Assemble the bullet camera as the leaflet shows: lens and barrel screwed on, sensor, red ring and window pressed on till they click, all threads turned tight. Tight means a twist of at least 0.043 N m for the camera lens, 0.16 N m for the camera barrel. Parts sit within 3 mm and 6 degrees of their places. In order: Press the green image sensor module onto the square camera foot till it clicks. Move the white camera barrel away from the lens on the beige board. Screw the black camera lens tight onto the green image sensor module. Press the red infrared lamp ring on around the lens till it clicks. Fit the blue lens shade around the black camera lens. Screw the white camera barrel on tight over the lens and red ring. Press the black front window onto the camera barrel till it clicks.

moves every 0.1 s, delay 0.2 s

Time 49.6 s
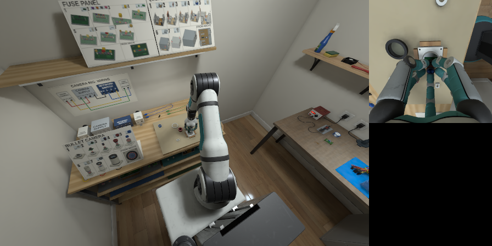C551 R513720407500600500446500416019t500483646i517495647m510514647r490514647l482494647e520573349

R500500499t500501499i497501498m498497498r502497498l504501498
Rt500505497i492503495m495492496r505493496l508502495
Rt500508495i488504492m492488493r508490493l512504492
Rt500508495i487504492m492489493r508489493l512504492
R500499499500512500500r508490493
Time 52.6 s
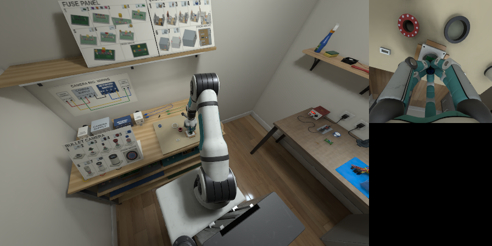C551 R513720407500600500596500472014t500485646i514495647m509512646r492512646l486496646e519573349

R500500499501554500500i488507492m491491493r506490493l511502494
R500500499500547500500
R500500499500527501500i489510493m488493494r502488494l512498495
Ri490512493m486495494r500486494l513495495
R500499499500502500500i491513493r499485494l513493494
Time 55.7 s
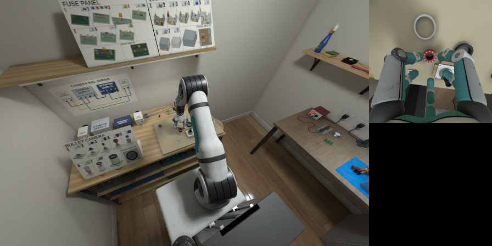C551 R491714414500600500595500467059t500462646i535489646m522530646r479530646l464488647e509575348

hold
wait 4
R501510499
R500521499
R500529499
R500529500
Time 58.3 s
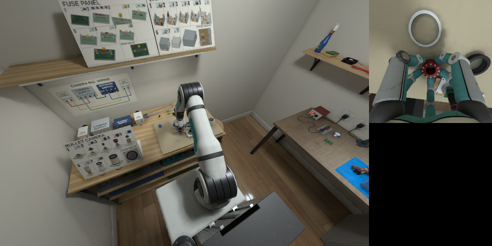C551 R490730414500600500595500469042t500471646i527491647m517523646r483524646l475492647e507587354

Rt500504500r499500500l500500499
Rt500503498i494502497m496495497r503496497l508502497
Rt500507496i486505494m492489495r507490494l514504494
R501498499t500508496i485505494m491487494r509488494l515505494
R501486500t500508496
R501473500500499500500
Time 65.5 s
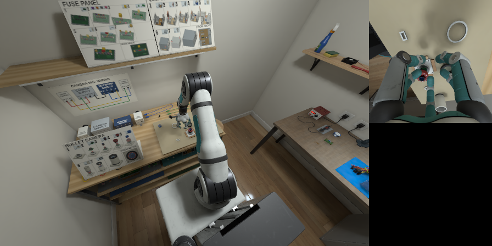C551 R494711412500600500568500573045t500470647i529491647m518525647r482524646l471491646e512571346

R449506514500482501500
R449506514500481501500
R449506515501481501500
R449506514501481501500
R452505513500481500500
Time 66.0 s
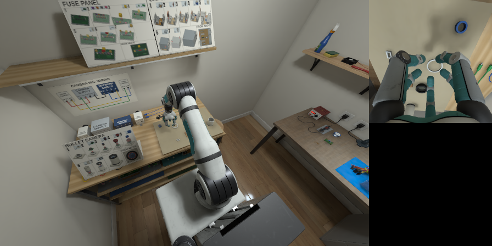C551 R463715421500600500536500593045t500469647i529491647m518525647r482525646l471491646e495587350

R458505512500482500500
R467504509500485501500
R477502507501488501500
R489500503501493501500
R498500501
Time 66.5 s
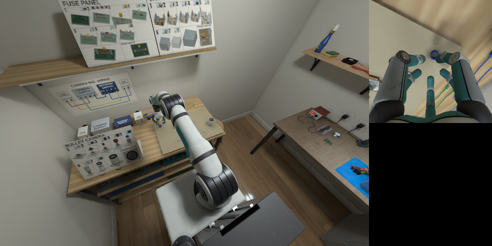C551 R442718427501600500507500600045t500469647i529491647m518525647r482525646l471491646e486602350

R501499500
hold
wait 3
R503499500
hold
hold
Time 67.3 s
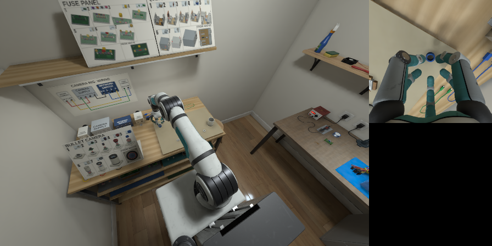C551 R441718427500600500505500600045t500469647i529491647m518525647r482525646l471491646e486603350

hold
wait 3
R501509499
R501519499
R501527499
R501527499
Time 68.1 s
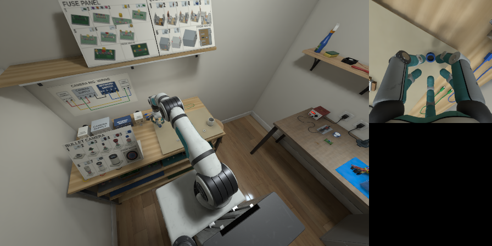C551 R442721427500600500505500600045t500469647i529491647m518525647r482525646l471491646e486604351

R501523499
R501515499
R501507499
hold
hold
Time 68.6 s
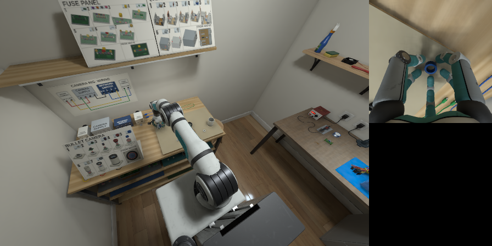C551 R442733427500600500505500600045t500469647i529491647m518525647r482525646l471491646e485615352

hold
Rt500503500i496501500m498498500r501498500l503501500
Rt500505500i495501500m497496500r502497500l504501500
Rt500505500i495501499
Rt500505500i494502499m497496500r502497500l504501500
Rt500505500i495502500m497496500r502497500l504501500
Rt500505500m497496500r502497500l504501500
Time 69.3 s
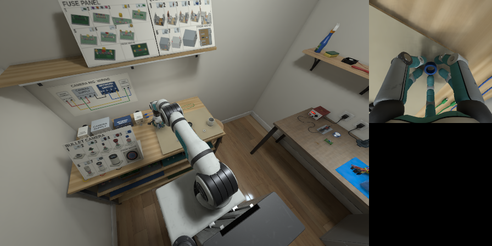C551 R441732427500600500505500600037t500474647i525492646m516521647r484522646l475492646e485615352

Rt500505500i496501500m497496500r502497500l504501500
Rt500505500i495501500m497496500r502497500l504501500
Rt500501500i495501500m499500500r502497500l504502500
Rt500499500i499500500r502497501l500501500
Rt500503498i497501498m498496498r501499499l502501498
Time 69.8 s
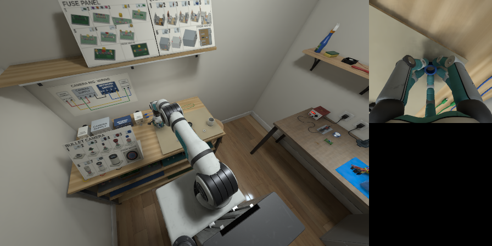C551 R441732427500600500505500600027t500480647i519494647m513517647r487519646l479493647e485615352

Rt500507497i492502496m495492496r503495497l507502496
Rt500509496i490503495m493490495r505493495l510503495
Rt500507497
R502493499
R504483499m494492495
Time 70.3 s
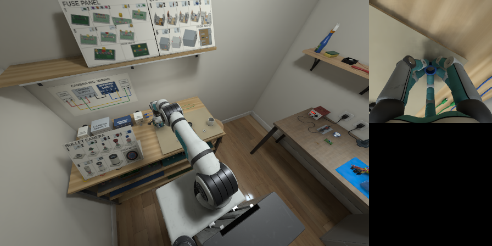C551 R441733427500600500505500600024t500481646i518494647m512516647r487517646l480494646e485615352

R511475497500496500500
R521475494500489500500
R532478491500483500500
R542482488499481500500
R548485486499481500500t500508496i489504494m492491494r506493495l511503495
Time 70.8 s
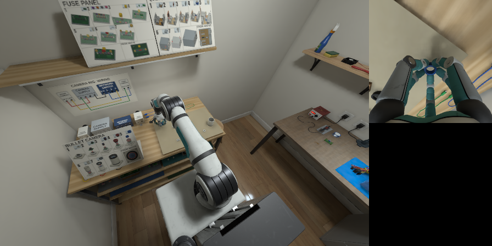C551 R447723425500600501494499600024t500481647i518494647m512516647r487517646l480494646e487604351

R551486485500482500500t500509496i488504494m491490494r507492495l512504495
R551487485500482500500t500510495m491489493r507491495l512504494
R550487485500481499500
R550488485499481499500t500509496
R550487485499481499500
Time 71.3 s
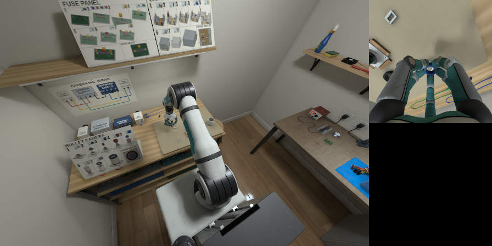C551 R472716418499600500460499592024t500482646i517495646m511517647r487517646l480494646e498584350

R550489486500481500500
R550491486500481500500
R548494486500482500500
R543496487500482499500
R535499489500483499500
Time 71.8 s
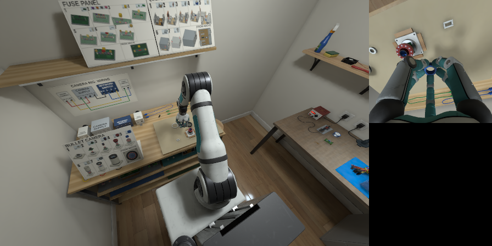C551 R498711411499600500431499573024t500482647i517495646m511517647r487517646l480494646e512571346

R527500492499486499500
R517500495499490500500
R508500497t500508496i490503495m492491494r507493496l511503495
Rt500507497i492502496m493492495r506495497l509503496
R500499499
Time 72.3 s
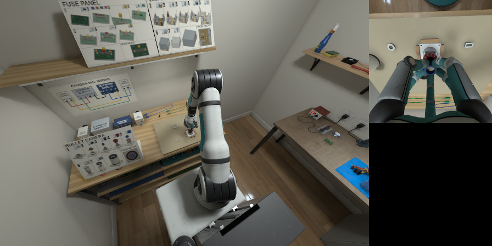C551 R513711407499600500415500553024t500482647i517495646m511517647r487517646l480494646e520567345

hold
Rr506494496
hold
R500499499
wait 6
R501504496506500500500
R501509494510500500500
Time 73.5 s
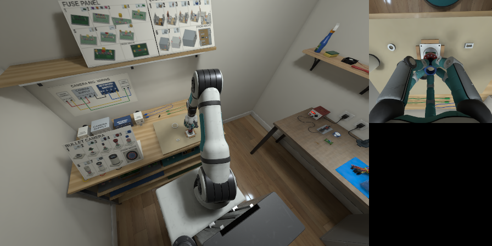C551 R513711407500600500415500553024t500482647i517495647m511517647r487518646l480494647e520567345

R501510493510500500500t499507496m492492495l510503495
R500507496509500501500
R500505498
R501504499
R501502501
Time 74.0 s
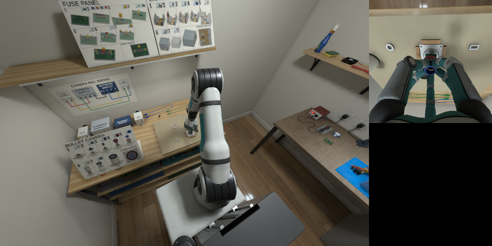C551 R513715406499599513415492553024t500482646i517495646m511517647r487518646l480494647e520566344

R500500502499500500500
R500500502496500499500t499507497i493502497
R500501501493500499500
R500501501492500499500
R501502501493500499500
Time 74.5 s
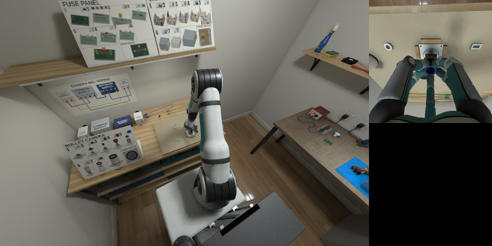C551 R513716406500599510415494553024t500482647i518495647m511517647r487518646l480494646e520568346

R501503500495500500500
R500503499497500500500
R500502499
hold
Rt499508496i492502496m491490493r507493496l511504494
